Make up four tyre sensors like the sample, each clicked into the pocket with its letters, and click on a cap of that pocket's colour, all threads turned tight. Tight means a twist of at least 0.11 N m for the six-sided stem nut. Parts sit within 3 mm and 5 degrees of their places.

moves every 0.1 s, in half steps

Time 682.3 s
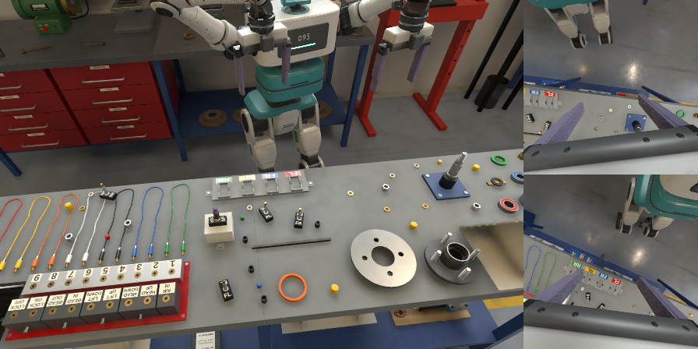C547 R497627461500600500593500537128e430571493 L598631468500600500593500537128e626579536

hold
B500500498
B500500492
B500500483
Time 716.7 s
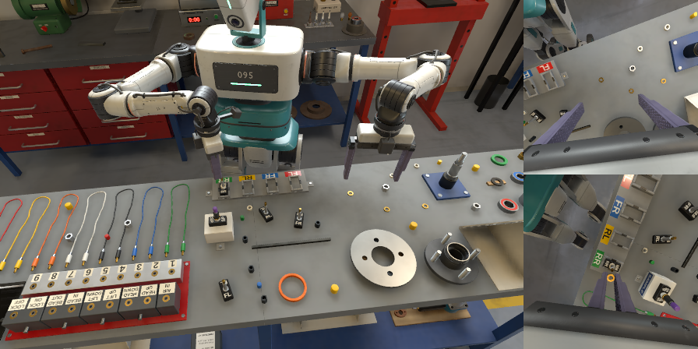C547 R461676418499600500533500406017e390621437 L573665403500600500600500492128e619613460

R513510503
R502506501
hold
hold
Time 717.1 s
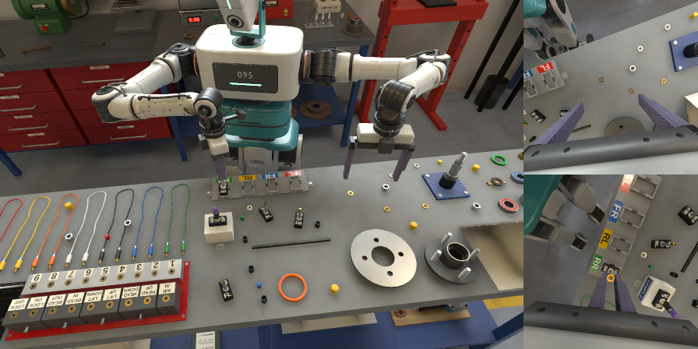C547 R463678418500600500533500406017e391621436 L573665403500600500600500492128e619613460

R498500499
hold
R498504499
R500510500
R500516500
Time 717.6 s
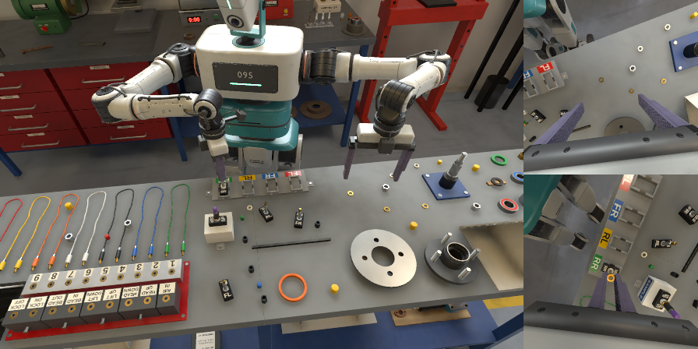C547 R463679418500600500533500406017e391622436 L573665403500600500600500492128e619614460

R500518500
R500520500
R500522500
R500526500
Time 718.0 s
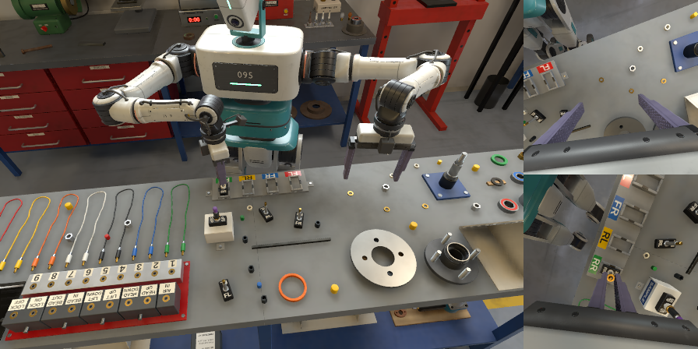C547 R463683418500600500533500406017e390624437 L573665403500600500600500492128e619613460

R500532500
R500542500
R500536500
R500510500
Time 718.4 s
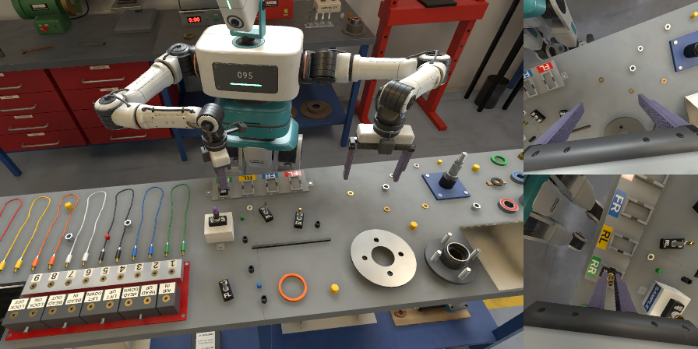C547 R463689418500600500533500406017e390628437 L573666403500600500600500492128e619614460

hold
hold
R500500500500498500511
R500496500500500500514 L497500500500500500491
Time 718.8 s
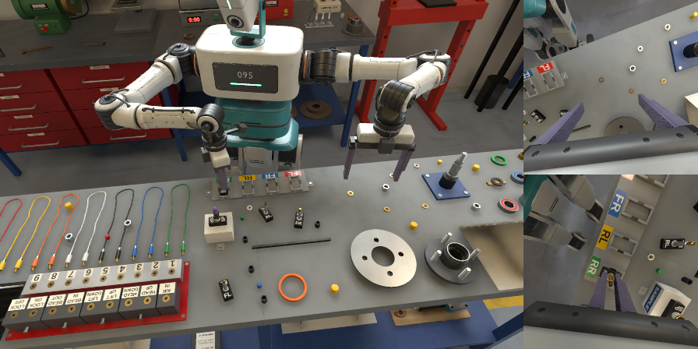C547 R463689418500600500534500406017e390628437 L573665403500600500600500492128e619614460

R498474499 L479504494
R493448499500500500516 L459508487500500500475
R468432505 L437514480
R439430512e452462531 L420516474499502502460
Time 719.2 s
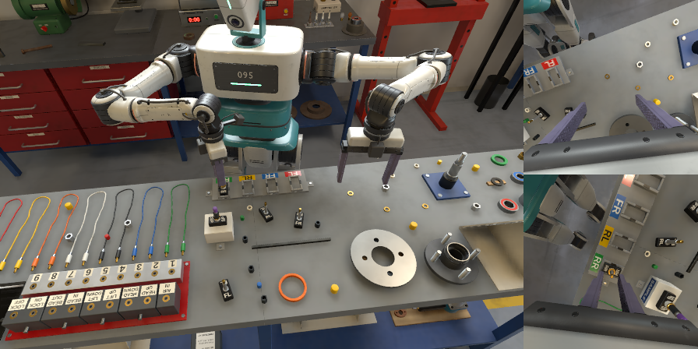C547 R460680419500600499533500406034e388623438 L565667400500600500600500492105e616609454

R412452517e429472550 L413516474499504502481
R397476520 L410516474500502500482
R391486520 L409518473500502500500e442462435
R391488520 L410518471499502502483
